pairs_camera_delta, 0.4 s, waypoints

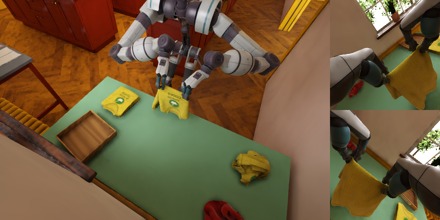R -18 -149 976, -9 76 64, -24 61 -75, 3, tips 21 43 154, 30 66 155, 5 68 155. L 127 -82 932, -20 71 68, 65 -42 63, 0, tips 22 -45 154, 32 -66 156, 6 -62 154. Base. Camera 974, 2 -58 -82

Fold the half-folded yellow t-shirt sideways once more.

R: position x=-19 y=+39 z=-2 rotation rx=+2.3 ry=+0.5 rz=-0.3 grip=-3 thumb thumb_x=+3 thumb_y=+26 thumb_z=-10 index index_x=-1 index_y=-17 index_z=-7 middle middle_x=+1 middle_y=-8 middle_z=-4 | L: position x=-18 y=+40 z=-1 rotation rx=+1.8 ry=+1.6 rz=-1.1 thumb thumb_x=+2 thumb_y=-26 thumb_z=-9 index index_x=-3 index_y=+17 index_z=-7 middle middle_x=+0 middle_y=+6 middle_z=-3 | base forward=+0 left=+0 turn_left=+0.0
